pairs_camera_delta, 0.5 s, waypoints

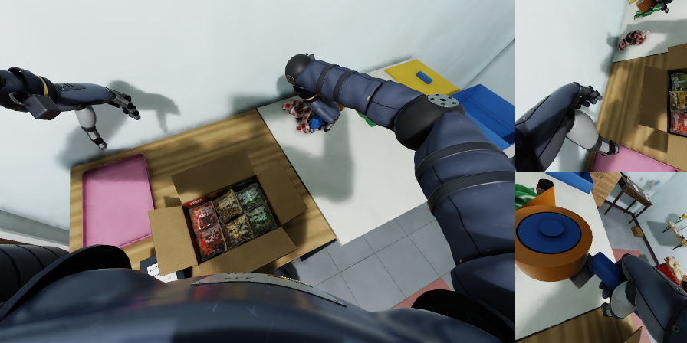R 211 -151 687, 0 50 87, 96 24 -13, 0, tips -8 25 121, 19 32 85, 6 29 82, -8 26 80, -19 29 76. L -324 -100 475, 0 50 87, -45 77 -45, 86, tips 15 3 124, 21 -97 125, 4 -97 125, -13 -98 121, -27 -96 106. Base. Head 7 60. Camera 758, 0 -50 -87

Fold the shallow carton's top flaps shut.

R: position x=-2 y=-1 z=-1 rotation rx=+0.7 ry=+0.3 rz=-0.3 thumb thumb_x=+1 thumb_y=+8 thumb_z=-1 index index_x=+0 index_y=-1 index_z=-3 middle middle_x=+0 middle_y=-2 middle_z=-9 ring ring_x=+0 ring_y=-3 ring_z=-10 little little_x=+3 little_y=-1 little_z=-5 | L: position x=-2 y=+1 z=+0 rotation rx=+0.0 ry=+0.0 rz=-0.1 grip=+1 thumb thumb_x=+0 thumb_y=+0 thumb_z=+0 index index_x=+0 index_y=+0 index_z=+0 middle middle_x=+0 middle_y=+0 middle_z=+0 ring ring_x=+0 ring_y=+1 ring_z=+0 little little_x=-1 little_y=-2 little_z=+0 | base forward=-77 left=+1 turn_left=-0.4
